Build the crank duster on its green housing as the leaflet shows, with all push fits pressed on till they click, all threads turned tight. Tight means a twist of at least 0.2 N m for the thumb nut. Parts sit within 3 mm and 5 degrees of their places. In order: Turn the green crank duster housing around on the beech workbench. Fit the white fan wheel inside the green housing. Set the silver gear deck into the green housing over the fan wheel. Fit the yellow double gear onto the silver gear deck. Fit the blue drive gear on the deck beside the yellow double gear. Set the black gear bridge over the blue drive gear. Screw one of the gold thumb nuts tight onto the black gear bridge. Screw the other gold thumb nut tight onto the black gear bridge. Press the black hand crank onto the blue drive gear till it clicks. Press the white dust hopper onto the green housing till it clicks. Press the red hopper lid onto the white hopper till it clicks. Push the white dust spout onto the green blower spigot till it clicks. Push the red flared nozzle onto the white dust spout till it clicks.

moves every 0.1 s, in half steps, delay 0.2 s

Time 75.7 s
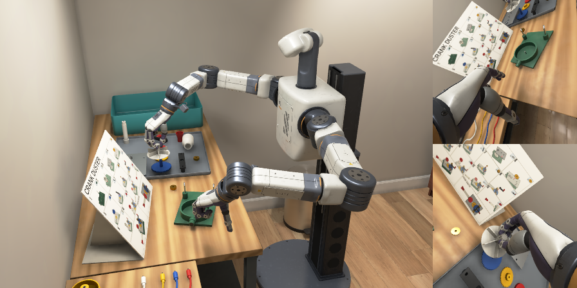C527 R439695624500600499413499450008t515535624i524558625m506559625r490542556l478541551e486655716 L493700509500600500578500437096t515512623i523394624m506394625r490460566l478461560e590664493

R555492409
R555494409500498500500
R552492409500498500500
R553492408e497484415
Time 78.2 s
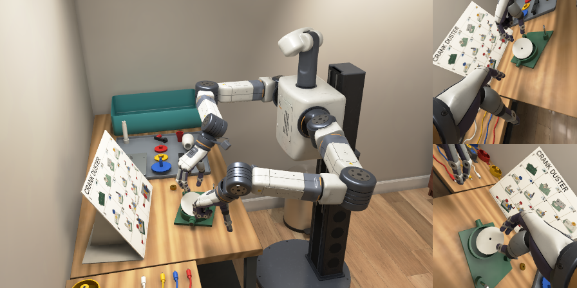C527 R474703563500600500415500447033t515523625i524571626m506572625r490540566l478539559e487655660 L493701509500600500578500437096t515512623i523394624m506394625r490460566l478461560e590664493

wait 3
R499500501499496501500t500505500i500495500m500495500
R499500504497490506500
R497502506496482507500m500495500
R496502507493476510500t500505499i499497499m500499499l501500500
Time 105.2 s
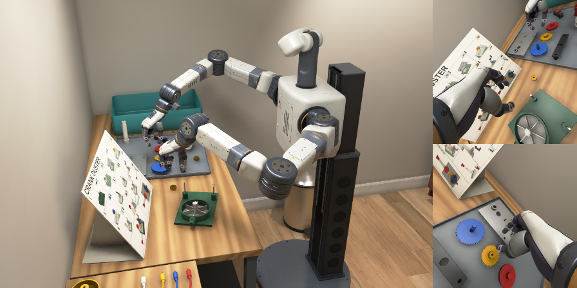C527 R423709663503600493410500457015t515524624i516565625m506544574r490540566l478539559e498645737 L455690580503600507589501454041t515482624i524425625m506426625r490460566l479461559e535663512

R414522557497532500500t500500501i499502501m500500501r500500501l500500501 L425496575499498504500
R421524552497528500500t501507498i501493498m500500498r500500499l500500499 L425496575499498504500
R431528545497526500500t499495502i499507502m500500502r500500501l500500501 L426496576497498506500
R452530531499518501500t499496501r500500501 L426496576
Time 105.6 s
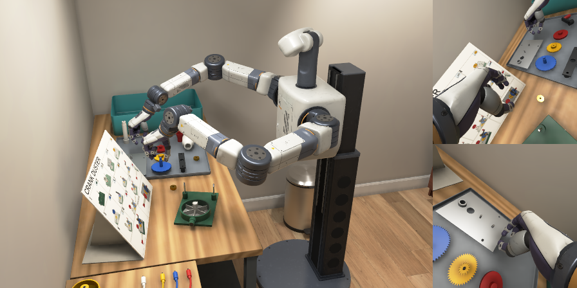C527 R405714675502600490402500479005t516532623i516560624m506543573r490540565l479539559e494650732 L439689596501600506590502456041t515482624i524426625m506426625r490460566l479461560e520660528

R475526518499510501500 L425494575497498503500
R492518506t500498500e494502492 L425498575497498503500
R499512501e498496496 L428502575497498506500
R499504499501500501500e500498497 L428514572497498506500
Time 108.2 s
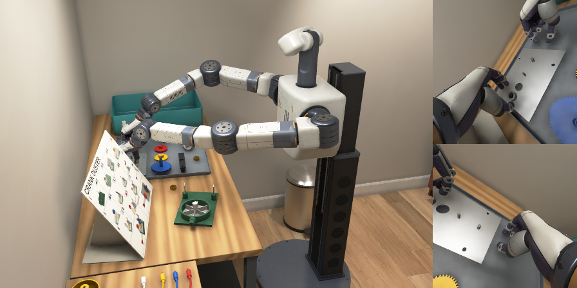C527 R398725678501599490401500488012t515528624i515566626m506544575r490540566l479539560e491655727 L404721631495600502591505458041t515482624i524426625m506426625r490460566l479461560e504670589

R501514496 L501514499i499500500
Lt500490498i499504499m500505498r500500498l500500498
Lt501481496i499508499m500509497r500500497
Lt502480495i499510498m500509497l501500497
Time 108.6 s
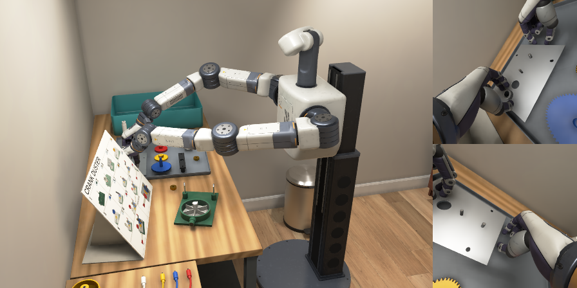C527 R399729677500599490401499488012t515528624i515566626m506544575r490540566l479539560e490656726 L405725631495600502591506458032t515477624i524429625m506431625r490460566l479461560e505671589

L497504500t502482495i499509498m500509497r500500497
R499506499 Lt502483494i499509497m500510496r500500497l501499497
R500506494t501499501 Lt502482494i499511497m500512496
R501506487 Lt502481493m500513496r500500497l500500498
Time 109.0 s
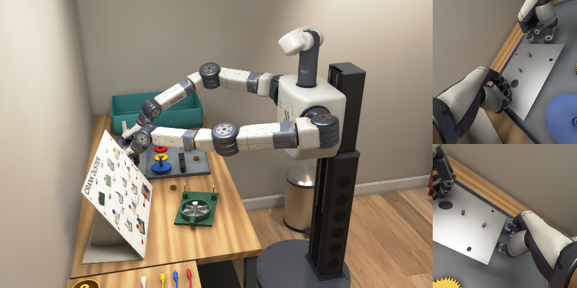C527 R399729677500599490401499488012t515528624i515566625m506544575r490540566l479539560e490656726 L405725631495600502591506458018t516467622i523434624m506435624r490460563l479461557e505671590

R502506486 Ll500500498
R501506487 Lr500499497l500500498
R501508487499500499500t502499500
R501508487 Lt502480493r500499498l500499498
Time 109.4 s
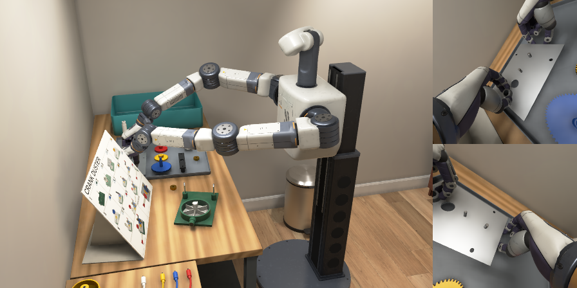C527 R399729675501599490401499488012t514528625i515566626m506544575r490540566l479539560e490656725 L405725631495600502591506458017t516468623i524436624m506436624r490460560l479460554e505671590

R502508489t503499500
R501506490
Lt502479492i499508498r500499499l500499499
Rt504499500
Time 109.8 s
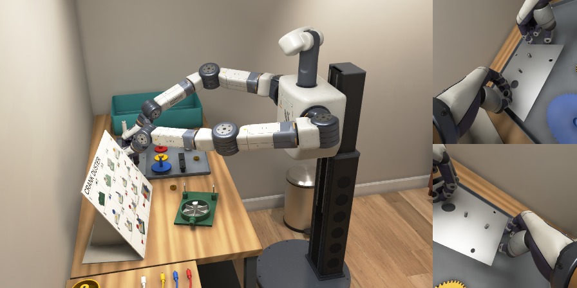C527 R399729674501599489401500488012t513528624i515566626m506544575r490540566l479539560e489656725 L405725631495600502591505458017t516468623i523437624m506436624r490459557l478459552e505671590

R501506493497498500500t504499500 L499504504
R501502496486498498500t504499500 L499498504r499499499
R501496499472500495500t504499500i500501499 L500492506
R500490500464500494500 L500486506
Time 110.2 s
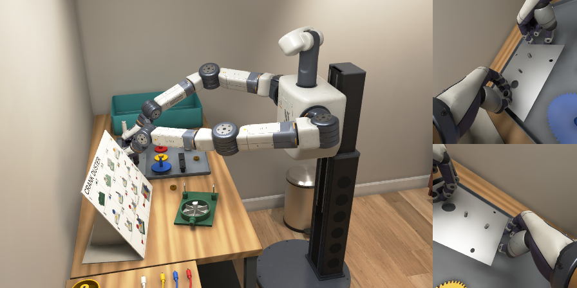C527 R399729674501599486401499488012t514527624i515566626m506544575r490540566l479539560e490657726 L405725630495600502591505459017t516468623i524438624m506436624r490458556l478458551e505671590

R500484500463498496500t504499501 L500482506
R500482500463498496500t503500500 L502478507
R500484500463500496500t501509498i501493499m500500498r500500499l500500499 L502478507
R499484501463500496500t502517495i503485496m500500497r500500497l501500497 L500480508
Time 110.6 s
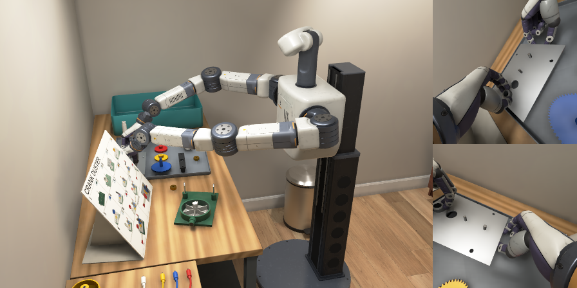C527 R399727674505592461401500487013t515527624i515566624m506544575r490540566l479539560e493664732 L404723630495600502591505459016t515469623i524438624m506436624r489458556l478458551e504670588

R499486501463500496500t502520494i503482494m500500497 L502482507
R501490501463500496500t502513496i502487496m500500497r500500497 L502484507
R501492501465500497500t501500500i500499500m500500497r500500497l501500497
R500494500477500498500t500495502i499503502m500500497 L500492506
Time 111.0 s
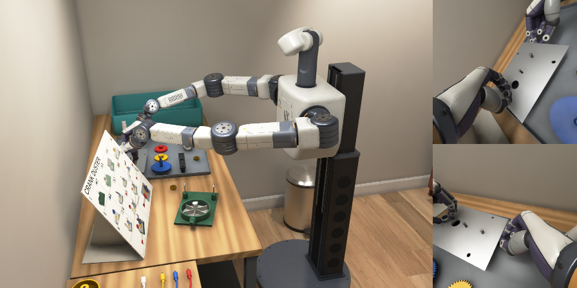C527 R399724674508579439401500488000t516542620i517553621m506544571r490540563l479539557e496673734 L404720630495600502591505458016t515469623i524438624m506436625r489458556l478458551e504669587

R500496497490498499500t500493502i499505502m500500497r500500497
Rt500493502i499506502m500500497r500500497l500501498
Rt500494502i499506502m500500497r500501498
Rt500495501i499505501m500500499l499501500
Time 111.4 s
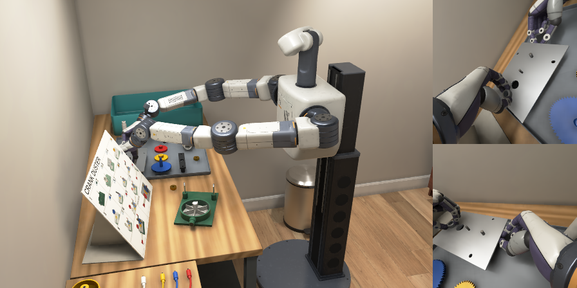C527 R399723675509572431401500488000t515536622i516558623m506544567r491540560l479539554e496677734 L404719631495600502591505458016t515469623i524438624m506436625r489458556l478458551e504669588

Rm500500501r499501501l500500501
Rt501497501i500503501m500500503r499500502l500500502
Rt501497501m500500503r500500503l500500502
R501494496m500500503r500500503l500500502 L502494504
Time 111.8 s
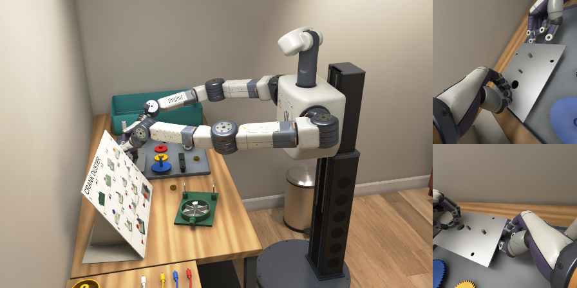C527 R399723675509572431401500488006t514532623i515563625m507544567r490541560l479540554e496677734 L404719631495600502591505458016t516469623i524438624m506436625r489458556l478458551e504669588

R507484496i500501500m500500503l500500502 L507482504i499506498m499512495r500499500
R514470494r500500502e505474518 L513468504
R531460490499500501500l501499501 L528460499500502500500e499482431
R549456488l501499501 L548456495e501476408
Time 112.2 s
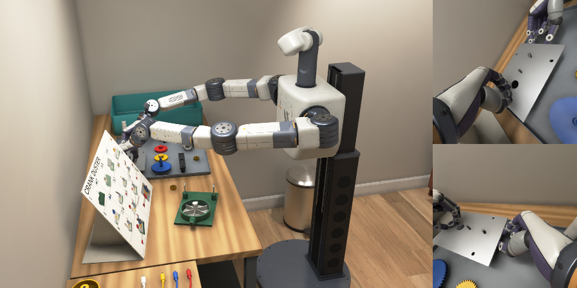C527 R400721674509572431401500488009t514530624i515564625m507544571r490541563l478540557e497674736 L405717631495600502591505458016t516468623i524438624m506436625r490457556l478458551e504668583

R567454486500502500500m500500501 L566452493e508474398
R579450486r500500501 L576450492501502499500e512470402
R583450479 L579450486501504499500
R582456470499502499500 L578454477
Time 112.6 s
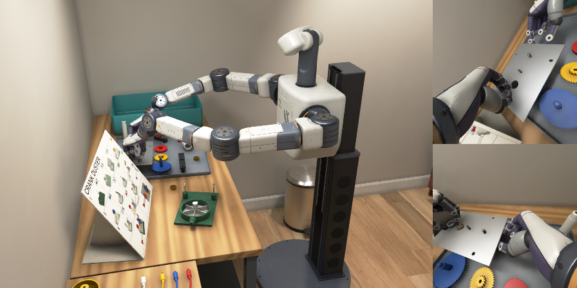C527 R412712672507572431401500489009t514530624i515565625m507543572r490541564l479539558e505665747 L417707628495600502590505458016t516468623i524438624m505436625r490457556l478458551e505663563

R579460456 L574458462500504500500
R579474442499502499500 L570472448500506500500
R571484430499504499500 L560482436501506499500
R565492421497506500500 L554490427500506497500
